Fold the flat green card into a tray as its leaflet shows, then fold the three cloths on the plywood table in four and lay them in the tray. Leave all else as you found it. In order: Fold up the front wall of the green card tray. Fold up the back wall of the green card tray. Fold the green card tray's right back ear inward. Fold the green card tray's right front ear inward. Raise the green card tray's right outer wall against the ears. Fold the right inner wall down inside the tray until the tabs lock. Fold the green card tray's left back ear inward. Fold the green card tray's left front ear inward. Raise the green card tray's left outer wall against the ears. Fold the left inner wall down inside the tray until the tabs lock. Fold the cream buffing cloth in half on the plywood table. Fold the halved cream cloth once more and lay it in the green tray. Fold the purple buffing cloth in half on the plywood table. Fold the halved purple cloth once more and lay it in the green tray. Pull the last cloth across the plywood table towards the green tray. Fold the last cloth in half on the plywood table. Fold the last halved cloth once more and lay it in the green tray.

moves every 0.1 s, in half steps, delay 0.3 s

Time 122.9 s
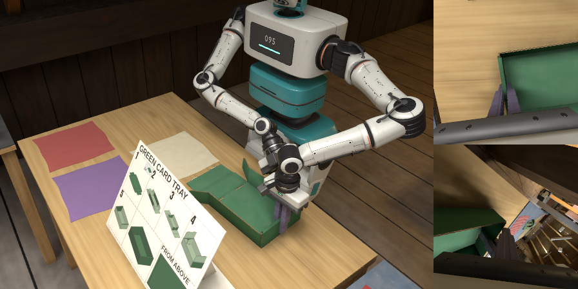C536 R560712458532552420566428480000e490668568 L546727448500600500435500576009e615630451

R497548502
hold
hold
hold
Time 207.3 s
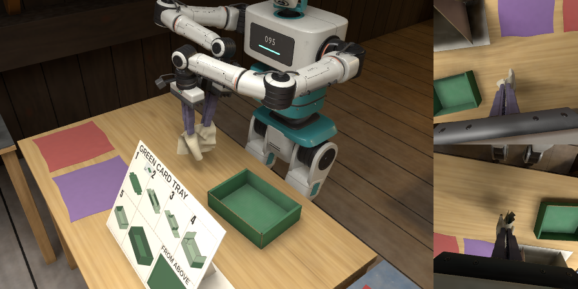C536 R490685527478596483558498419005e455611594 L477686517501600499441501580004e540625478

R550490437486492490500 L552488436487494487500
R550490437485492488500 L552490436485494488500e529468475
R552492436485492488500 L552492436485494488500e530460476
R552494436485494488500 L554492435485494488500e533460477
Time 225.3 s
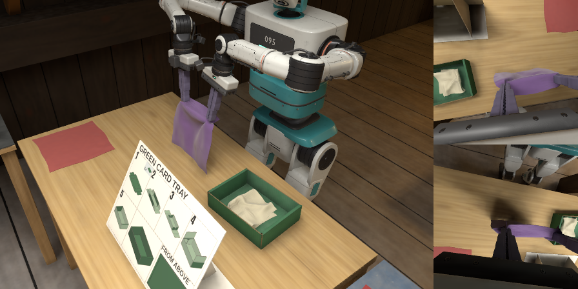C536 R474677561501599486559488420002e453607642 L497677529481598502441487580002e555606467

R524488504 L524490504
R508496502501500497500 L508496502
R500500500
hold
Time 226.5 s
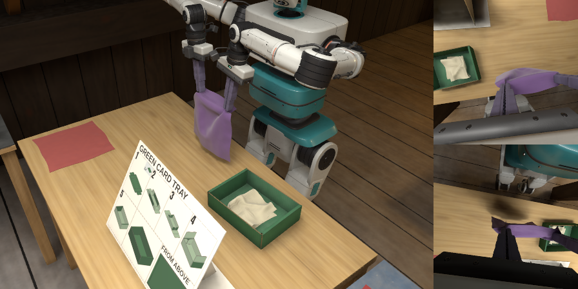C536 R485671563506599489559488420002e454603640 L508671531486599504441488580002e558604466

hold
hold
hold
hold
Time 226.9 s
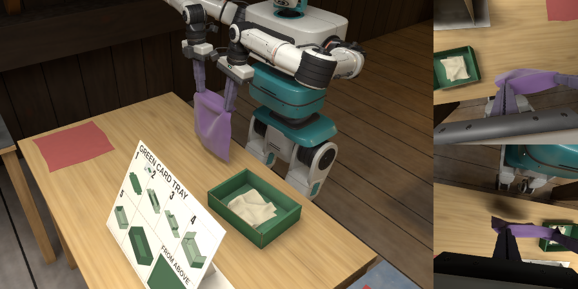C536 R485671563506599489559488420002e454603640 L508671531486599504441488580002e558604466

R496510498 L496512498
R491524494502500499500 L490524492502500499500
R481534486502500496500 L481532486503500498500
R473538479502498496500 L473538479504500495500
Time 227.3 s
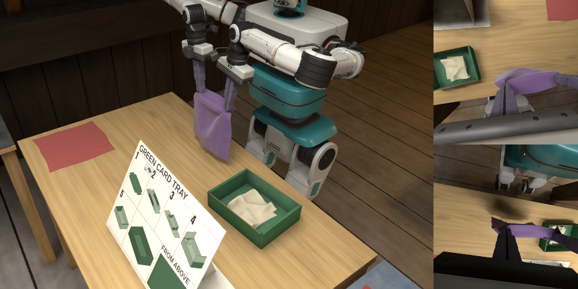C536 R485671563506599489559488420002e454603640 L508671531486599504441488580002e558604466

R466538476502498496500 L468538475
R463536476502500496500 L464536473502502496500
R462534474502500496500e494510475 L464534473502502496500
R464534473503500498500 L464534473502500496500
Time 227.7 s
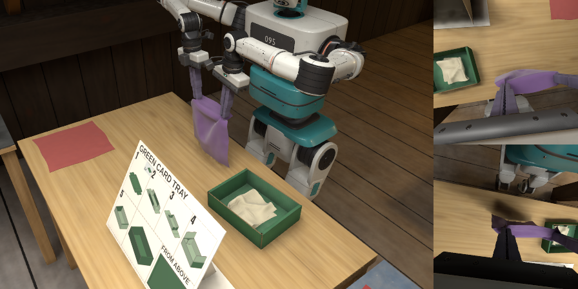C536 R480679559509599491559488420002e452608636 L503679528489599506441488580002e557610464

R464534473 L463534471
R462534474500500500500 L463534471502500499500
R462536474 L464534473
R462536474502500499500 L464536473
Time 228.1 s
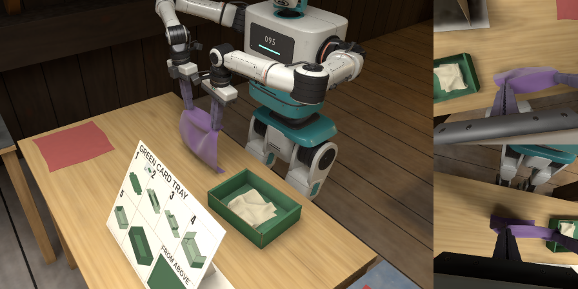C536 R472687554512599494559488420002e450610630 L495686522492599508441489580002e555616465

R462536474 L464536473500500500500
R464536473 L464536473
R464536473 L464536473
R465534475 L467536474
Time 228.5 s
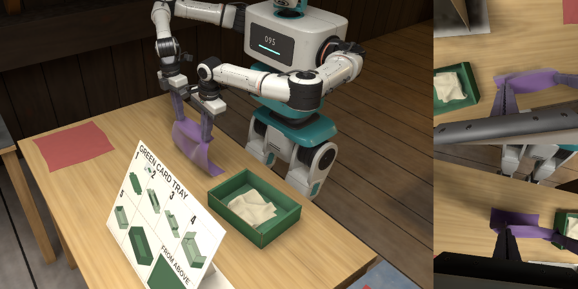C536 R464695548513599495559488420002e449615624 L487694516493599509441488580002e552621466

R470528479 L472528478
R479520485 L479520485
R489510493 L489510490
L498502497
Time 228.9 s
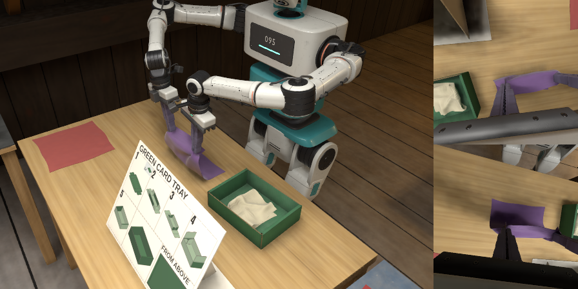C536 R457702542513599495559488420002e449619618 L480702510493599510441488580002e549626468

hold
hold
R499500503 L500500500
R500504507498500504500 L502504506497500502500
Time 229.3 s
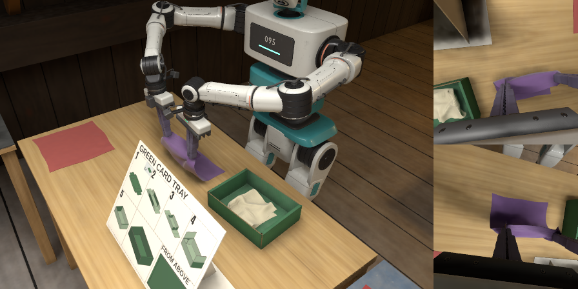C536 R454704541513599495559488420002e449620617 L478704509493599510441488580002e549627469

R501508513494500506500e499494522 L504508514494498506500
R504512521492500510500e500492533 L508512521492496510500
R509516525491500513500 L512516526491496513500
R515522524491500513500 L515522524491498513500e502496496
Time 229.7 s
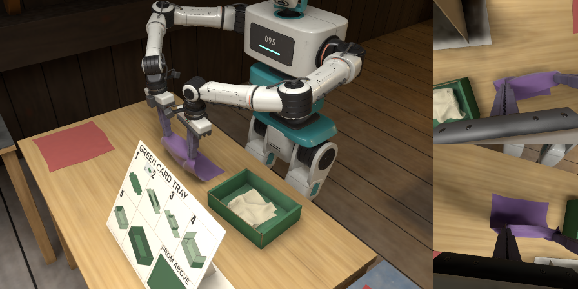C536 R455705542510599493559488420002e448619620 L478705510491599507441488580002e549626469

R517524520492500510500 L519526519492498510500e502494499
R521528518494500509500 L522526517494498509500e502504496
R520528516494502509500 L522526517494500509500e501510497
R521526515494502509500 L521528515494500509500
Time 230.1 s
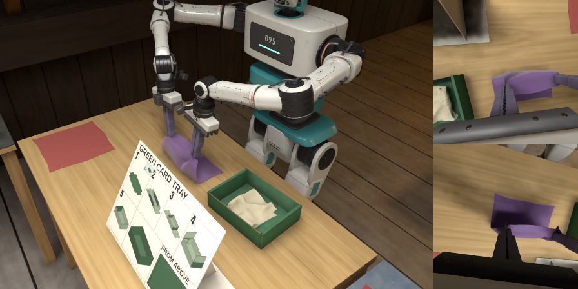C536 R457710547502599486560488421002e449620628 L481710515481598501440488579002e550625468

R522528517495500508500 L521528515493498507500
R521528518495500508500 L521528515494498506500
R520528516495502508500 L521530515494500506500
R520530516495502508500 L521530515494500506500
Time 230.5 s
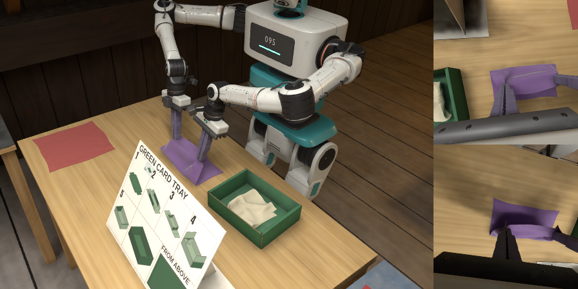C536 R462716550495598481560488421002e449622631 L486715519475597496440488579002e550628468

R520530516494500506500 L520528513495498508500
R519530514494500506500 L520530513495498508500
R517530513495502508500 L517530513494500506500
R514524510497502507500 L515526509495500503500
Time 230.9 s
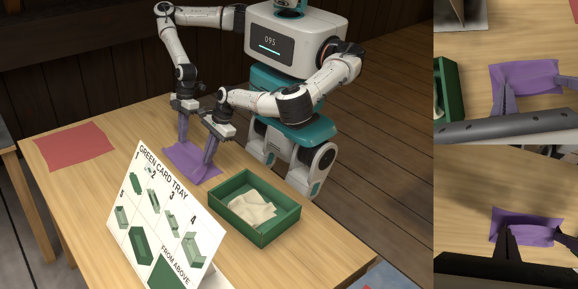C536 R467722554490597477560488421002e449626633 L490722522470595492440488579002e549632469

R510518508498500504500 L509518506498500504500
L505510504
L503502501498500501500
hold
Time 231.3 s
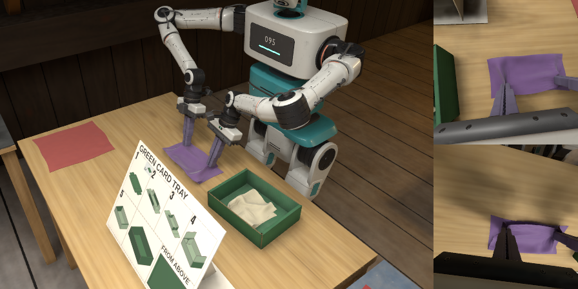C536 R470728556485596474560488421002e449631634 L493727524466593489440488579002e548636470

hold
hold
hold
R502500503500500500533 L500500500500500500533
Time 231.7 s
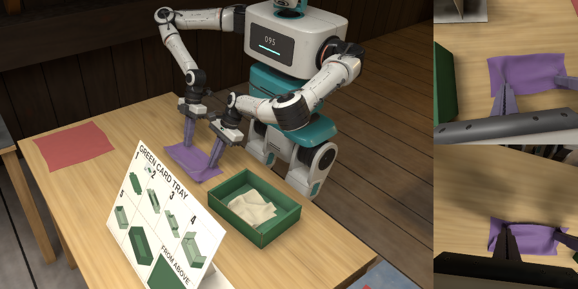C536 R470728556485595474560488421002e449631634 L494728525466593488441488580002e548637470

R506500506
hold
hold
hold
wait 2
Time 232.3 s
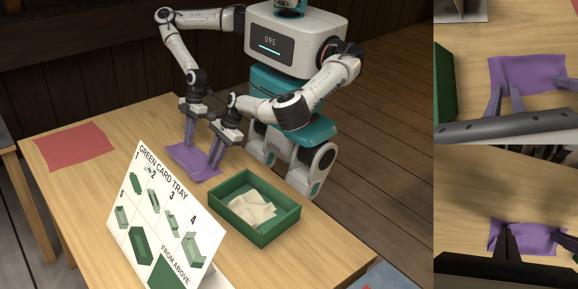C536 R470728557485595474560488421016e449631634 L494728525466593488441488580036e548637470

hold
R494496509500500500509 L506494491500500500508e504488495
R487488517 L512488481
R487476520 L505474473
R489466516e504472528 L496466472501500497500
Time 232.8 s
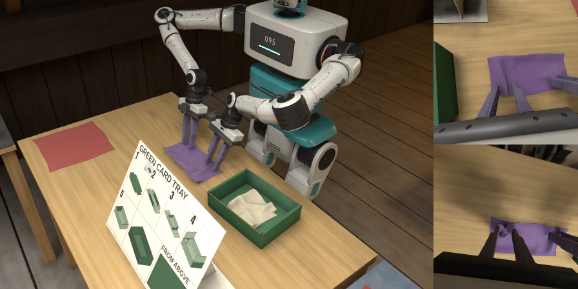C536 R470728557485595474560488421035e449631635 L494728525466593488441488580035e549636470

R494466509 L482466471503500493500
R498474501501500502500 L472472475505500490500
R502486496504502502500 L467484478509502480500
R506496491504502502500 L463496479512504474500
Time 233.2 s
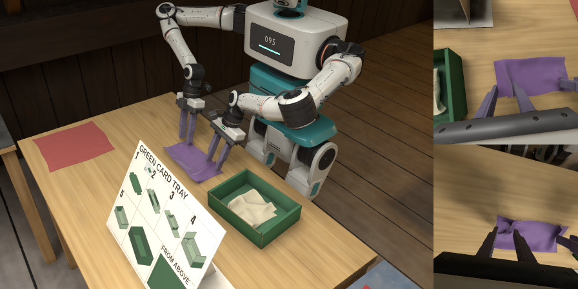C536 R468722561485595474560488421044e450626641 L494722519467594489440488580043e552630466

R508500490504500502500 L459500481514504470500
R510500489504500502500 L460500485515504472500
R516500480504502502500 L461498499511504476500
R520502471505502504500 L464502511505502482500
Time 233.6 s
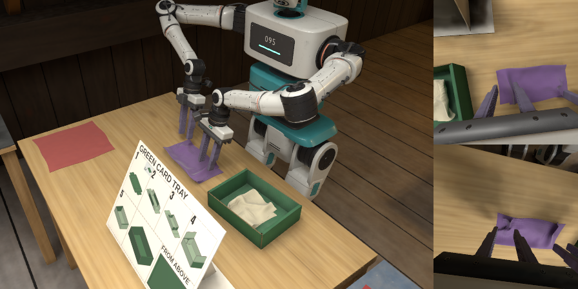C536 R469719560483596476559490420044e450625637 L486719514482598496440492580043e549628468

R526504462505500504500 L468504528501500490500
R529504456504500502500 L470504538498500497500
R531504452504500502500 L471506544497500499500
R532504454504500502500 L471508544496500500500
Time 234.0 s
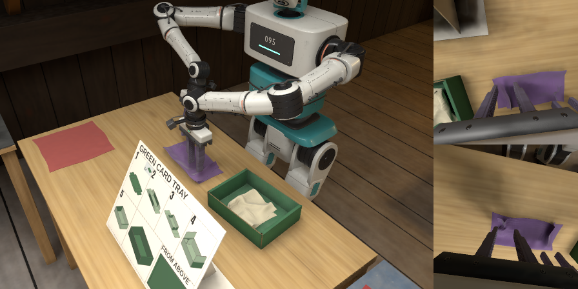C536 R472720555481596480559495419044e448626625 L478719514499600504441497581043e541631477

R530508455504500502500 L472510541496500500500
R526514460502500503500 L474514538497500499500
R518520472 L484522527
R508522486500498500500 L494526513
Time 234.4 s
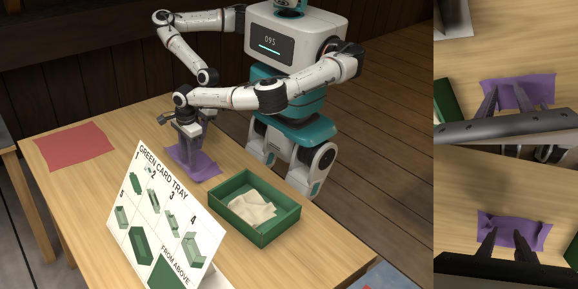C536 R479721545479596483559499419044e450628608 L472720524501600501441499581043e533633488

R501514494 L498516504498500501500
hold
L500500500
hold
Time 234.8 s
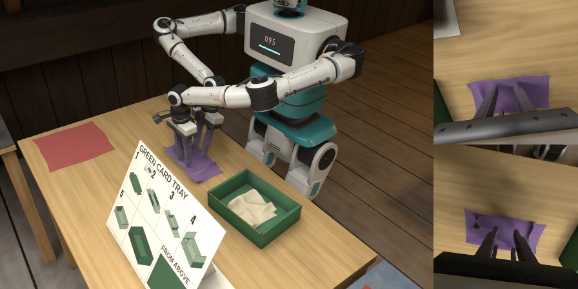C536 R482725539478596484559500419044e451631602 L469725529501600500441500581043e531636493

hold
hold
R499508503 L500508504
R499516503 L500518507
R499520503 L502522506
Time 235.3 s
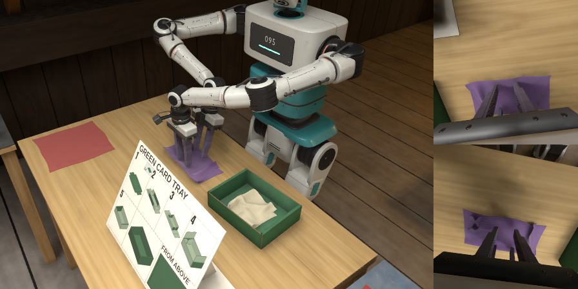C536 R482725539478596484559500420044e451631602 L469725529501600500441501581043e531636493

R501518502e501502494 L502520503
R503516501e501502494 L501516502
R502512499 L501512502
R501508502 L500510500
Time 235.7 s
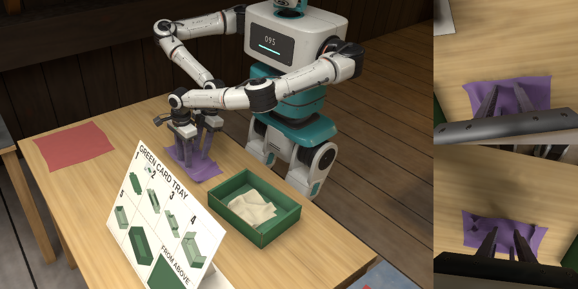C536 R482728540478596484559500420044e451633602 L469729530501600500441501581043e531639494

R501510502 L500510500
L500510500
hold
hold
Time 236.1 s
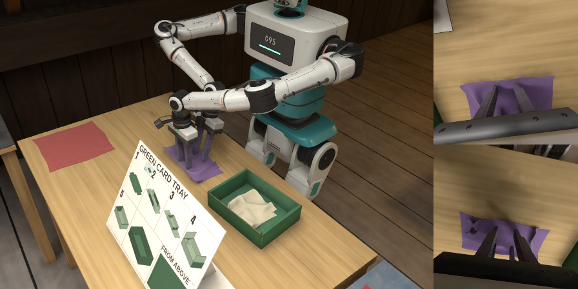C536 R482730540477596483559500420044e451633602 L469730530501600499441501581043e530639495

R501510502502500499494 L500510500502500499494
hold
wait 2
R501510502500500500494
R499510503502500499494 L500508500500500500494
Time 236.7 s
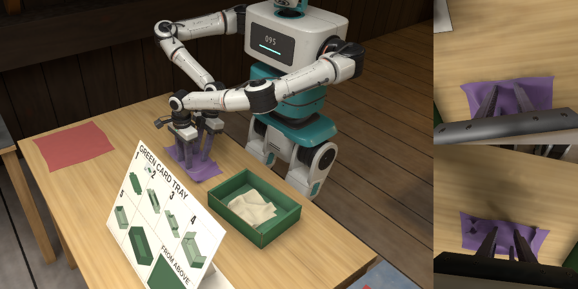C536 R482730540477596484559500420042e451633601 L469730530501600499441501580043e530639495

R499510503502500499494
R499510503502500499494 L501508497502500499494
R501510502502500499494
R501510502502500499494 L501508497500500500494
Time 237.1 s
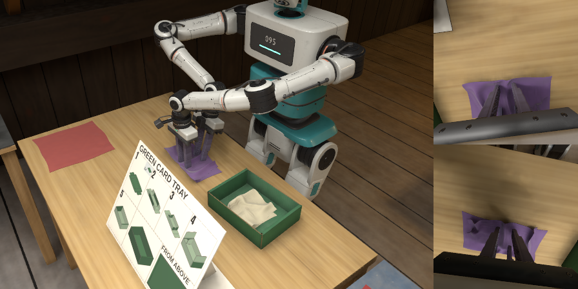C536 R482730540477596483559500420031e451633601 L469730530500600499441501580032e530639495

R499510503500500500494
R500510504500500500494 L502508499499500498494
R500510504502500499494
R502510503502500499494 L502508499500500500494
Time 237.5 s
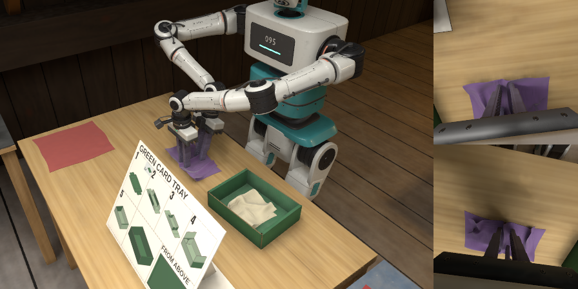C536 R482730540477596483560500420021e451633601 L469730530500600500441500580022e531640494

hold
R502510503502500499495 L502508499499500498496
hold
R502510503501500497497 L502508499502500499497
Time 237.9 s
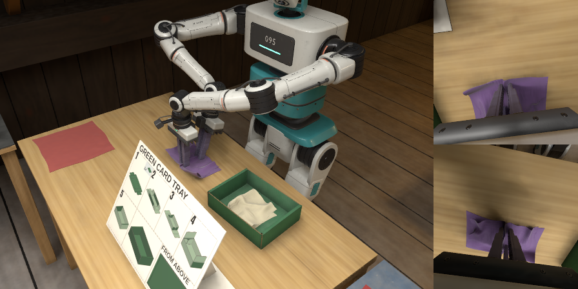C536 R482730540477596483559500420013e451633601 L469730530500600500440500580012e531639494

hold
R502510503502500499497
hold
L501508497499500498497
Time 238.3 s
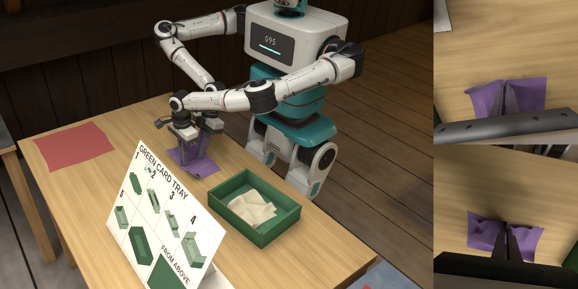C536 R482730540477596483559500419003e451633602 L469730530500600501440500580005e531640494

L501508497499500498504
hold
R502510503501500497504
hold
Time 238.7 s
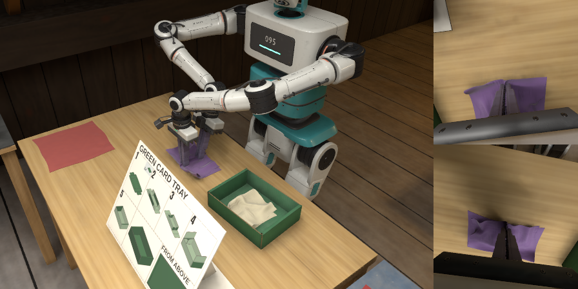C536 R482730540477596483559500419003e451634601 L469730530501600500440500580004e530640495

hold
hold
hold
hold
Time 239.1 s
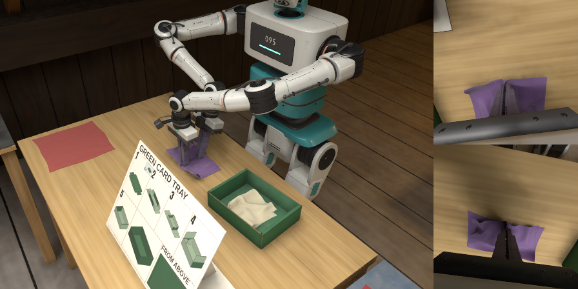C536 R482730540477596483559499419003e451634602 L469730530501600500440500580005e530640495

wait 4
R502500503 L501498497
R502488503 L501486497
R501472502 L499470498
R502456499 L500456500500500500504
R503444498 L502444499500500500504
R503436498 L505436497
R505428497 L507426496
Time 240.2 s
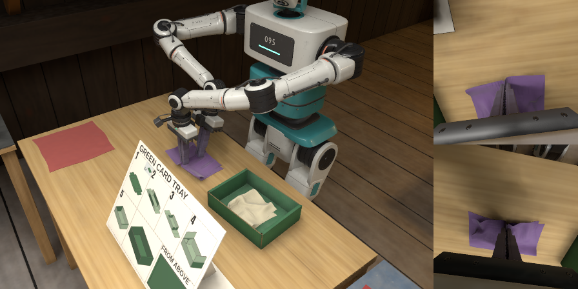C536 R482725540478596483559500419003e451630603 L469726530501600500440500580002e531636493

R508424495 L507422496
R511422491 L509422492
R513422487 L513424487e511448484
R516426480 L516426480e518452477
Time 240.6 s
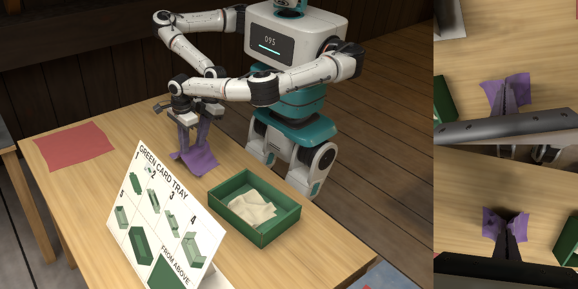C536 R483710539478596483559499419003e451621604 L470711529501600500440500580002e532627489

R521432473 L519430474e522458474
R524438466 L525438468e526466470
R524448466 L524448466
R515468479 L515468479
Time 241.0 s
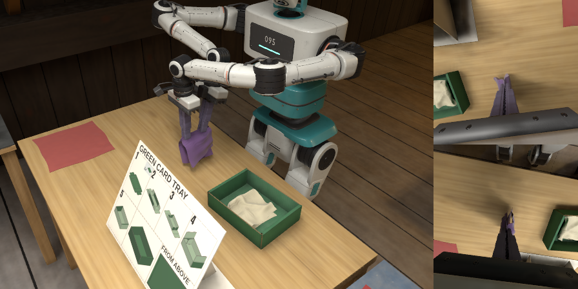C536 R486694536478596483559500419003e453612601 L473694526501600500440500580002e536617484

hold
hold
hold
hold
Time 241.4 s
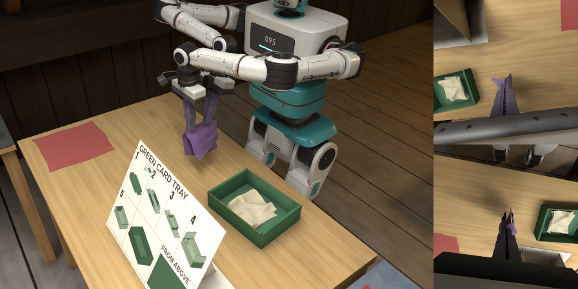C536 R491684530478596484559500419003e455608596 L477685521501600501440500580002e540613480

hold
hold
hold
hold
